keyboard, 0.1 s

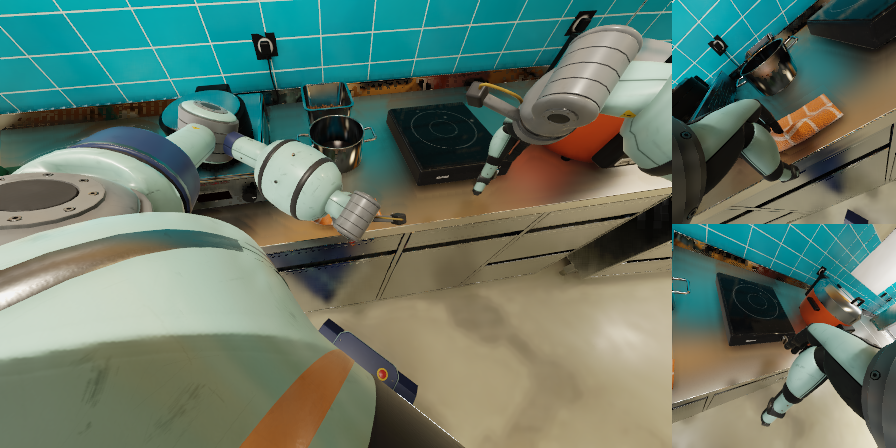R 279 304 331, 0 100 0, 58 0 81, 96, tips 15 -12 123, 21 106 124, 4 106 125, -13 107 122. L 22 495 341, -1 100 5, 20 5 -98, 33, tips 15 -13 125, 15 -80 126, 7 -43 74, -10 -41 66. Camera 1433, -1 82 57, 100 1 0

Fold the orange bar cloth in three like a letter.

L> r2 e1
